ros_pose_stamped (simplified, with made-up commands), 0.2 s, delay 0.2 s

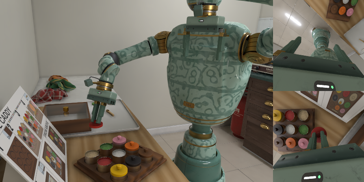R 573 -161 948, 42 12 -90, 30 -95 1, 14. L 358 152 1222, 0 -1 -100, 0 -100 1, 110. Base. Camera 1019 510 1296, -68 -68 -27, -71 70 2
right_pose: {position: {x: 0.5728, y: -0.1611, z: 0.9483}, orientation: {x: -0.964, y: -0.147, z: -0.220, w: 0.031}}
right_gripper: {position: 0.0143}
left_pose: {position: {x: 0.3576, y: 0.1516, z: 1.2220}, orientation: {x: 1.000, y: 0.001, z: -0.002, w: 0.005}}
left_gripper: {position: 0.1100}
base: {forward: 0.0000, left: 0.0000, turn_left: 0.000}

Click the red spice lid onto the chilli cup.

right_pose: {position: {x: 0.6136, y: -0.0678, z: 0.9432}, orientation: {x: -0.957, y: -0.182, z: -0.224, w: 0.039}}
right_gripper: {position: 0.0003}
left_pose: {position: {x: 0.3574, y: 0.1516, z: 1.2220}, orientation: {x: 1.000, y: 0.001, z: -0.003, w: 0.005}}
base: {forward: -0.0001, left: -0.0001, turn_left: 0.000}
